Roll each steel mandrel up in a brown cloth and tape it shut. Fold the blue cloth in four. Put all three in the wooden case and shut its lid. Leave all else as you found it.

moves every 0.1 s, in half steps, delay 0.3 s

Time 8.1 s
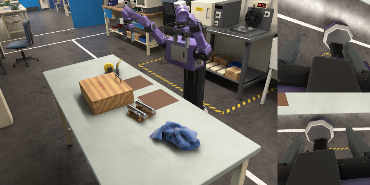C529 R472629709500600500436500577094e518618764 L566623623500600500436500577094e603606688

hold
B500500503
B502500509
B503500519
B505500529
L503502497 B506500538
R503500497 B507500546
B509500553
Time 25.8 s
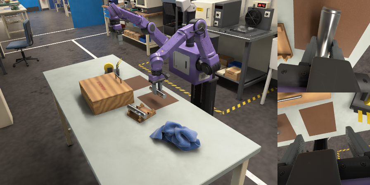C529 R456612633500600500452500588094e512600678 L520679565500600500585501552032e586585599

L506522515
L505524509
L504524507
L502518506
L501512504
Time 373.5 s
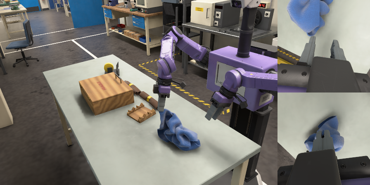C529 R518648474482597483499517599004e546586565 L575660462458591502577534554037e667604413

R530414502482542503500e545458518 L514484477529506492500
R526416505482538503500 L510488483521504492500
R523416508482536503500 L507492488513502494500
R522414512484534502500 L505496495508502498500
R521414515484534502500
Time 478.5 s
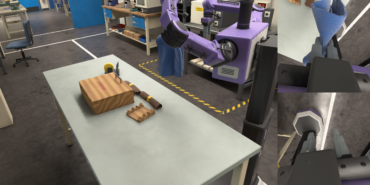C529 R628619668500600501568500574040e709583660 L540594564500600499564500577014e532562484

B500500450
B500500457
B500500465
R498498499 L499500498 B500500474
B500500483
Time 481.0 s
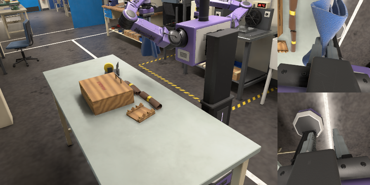C529 R621619730501600500584499554040e698583700 L510594652500600499582500558014e482562576

B506500523
L493502504 B509500531
R495502504 B511500538
L498500499500500500500 B512501544
B514501550
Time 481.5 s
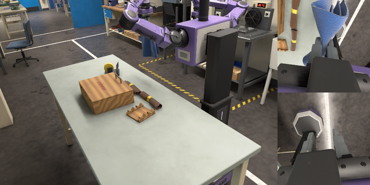C529 R612619732500600501580500559040e690583708 L506594646500600500578500563014e483562569

R499498496 L501498496500498500500 B516501555
B517501560
B518501565
B520501570
L499500498500496500500 B521502574
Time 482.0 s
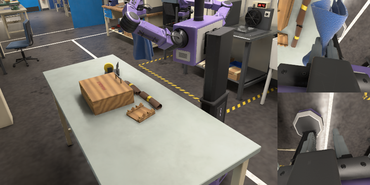C529 R581619737500600501567500574040e663583729 L495594632500600500565500576013e486562552

B522502578
B523502579
R498500499 B523502580
L499500498 B523502583
B524502584
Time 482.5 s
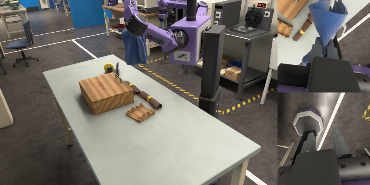C529 R537619733500600501544500590040e617582748 L483594608500600499539501592013e498562530

B524502584
B524502583
B523502582
B523502580
B522502578
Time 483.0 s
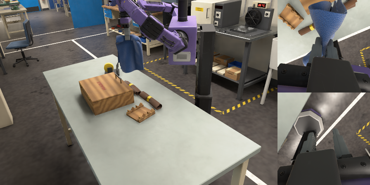C529 R490619715500600501514500599040e562582754 L478594579500600499509501600013e517562509

B521502575
B520502572
B520502568
B518502563
R502500501 B516502558
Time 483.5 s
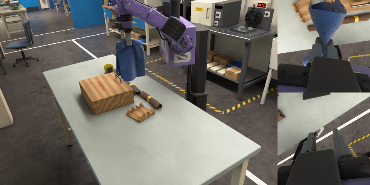C529 R455619685500600500484499599040e512582744 L483594552501600500479501598013e540562496

L501498502 B515501552
B514501546
B511501541
B509501535
B508501528
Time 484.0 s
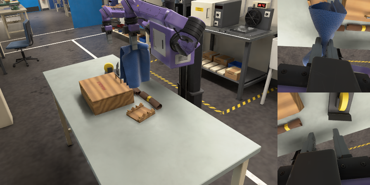C529 R435619658499600500464499593040e478582728 L490594534501600500459501591013e558562492

B506501521
R501500504 B503501514
L499498504500500500500
hold
hold
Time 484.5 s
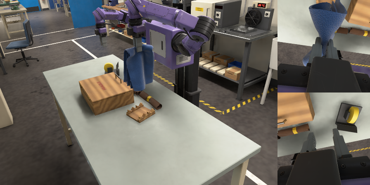C529 R428619645500600501455499589040e465583719 L495594526501600500451500587013e567562491

L500500500
hold
hold
hold
hold
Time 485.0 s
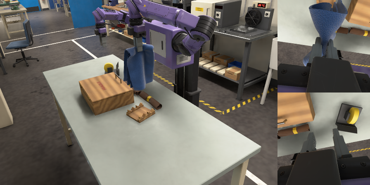C529 R428619645499600500455499589040e465583719 L495594527501600500451501587013e567562491

B500500500
hold
hold
hold
hold
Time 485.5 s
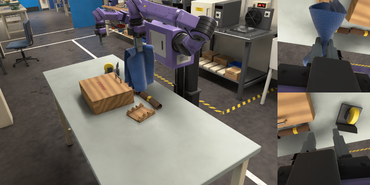C529 R428619645499600500455499589040e465583718 L495594527501600500451501587013e567562491

hold
hold
hold
hold
hold
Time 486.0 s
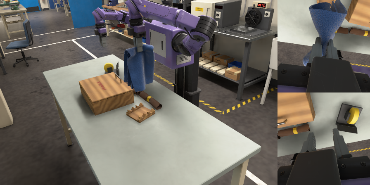C529 R428619645499600500455499589040e465583718 L495594527501600500451501587013e567562491

hold
hold
hold
hold
hold
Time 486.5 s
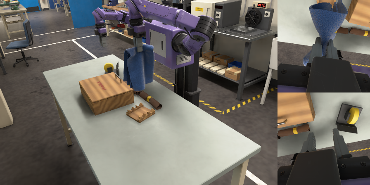C529 R428619645499600500455499589040e465583718 L495594527501600500451501587013e567562491

hold
hold
hold
hold
hold
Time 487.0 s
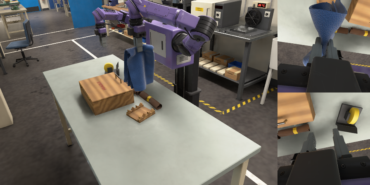C529 R428619645499600500455499589040e465583718 L495594527501600500451501587013e567562491

hold
hold
hold
hold
hold
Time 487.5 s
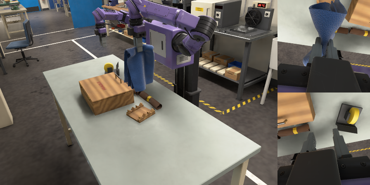C529 R428619645499600500455499589040e465583718 L495594527501600500451501587013e567562491

hold
hold
hold
hold
hold
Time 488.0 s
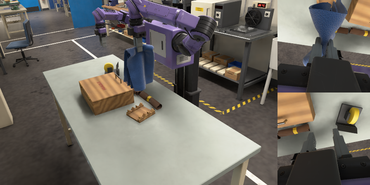C529 R428619645499600500455499589040e465583718 L495594527501600500451501587013e567562491

hold
hold
hold
hold
hold
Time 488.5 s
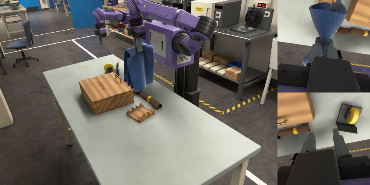C529 R428619645499600500455499589040e465583718 L495594527501600500451501587013e567562491

hold
hold
hold
R501500498500498500500
R504502493500494500500
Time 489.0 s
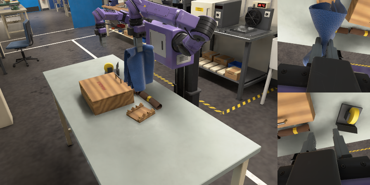C529 R428619645499600500455499589040e465583718 L495594527501600500451501587013e567562491

R506504486499490502500
R509508481499486502500
R513510473499480504500
R516512468499476504497
R518514462500470506500
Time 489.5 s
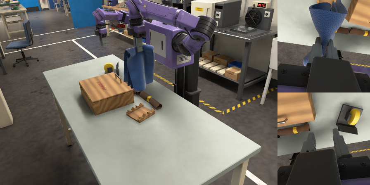C529 R429620643499600500450499587040e464582718 L495594527501600500451501587013e567562491

R519516457498468507500
R522518454498464507500
R526520451498462507500
R525520449498460509500
R526520447498460509500
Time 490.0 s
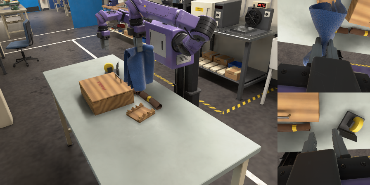C529 R433623635495600499433497574037e462579715 L495594527501600500451501587013e567562491

R526522447498458509500
R526522447498458509497
R525524449498458509500e477494471
R526522451498460509500e477496471
R525522456498462509500
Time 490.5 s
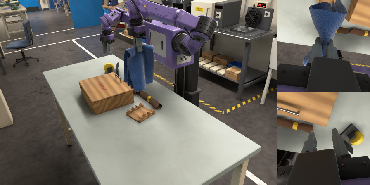C529 R439628624489599496414493551035e458576709 L495594527501600500451501587013e567562491

R523522458498464509500
R522522460500464508500
R523522462501464510500
R523522464503462512500
R525524464504460515497
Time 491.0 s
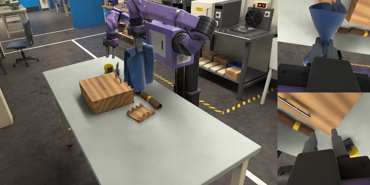C529 R444633614484598492404487525034e453574702 L495594527501600500451501587013e567562491

R526526466507458517500
R527528465507458519500e479496454
R526526468508458521500e479500454
R526528468508460521500
R525528472508462521500
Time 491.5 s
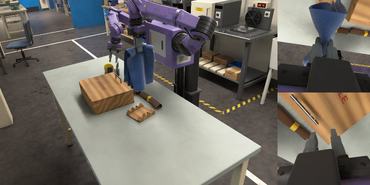C529 R449638606476597491403476495031e449572693 L495594527501600500451501587013e567562491

R525528472508464521500
R524528476506468521500
R521528479506472521500
R516528485504480522500
R513530488502486520500
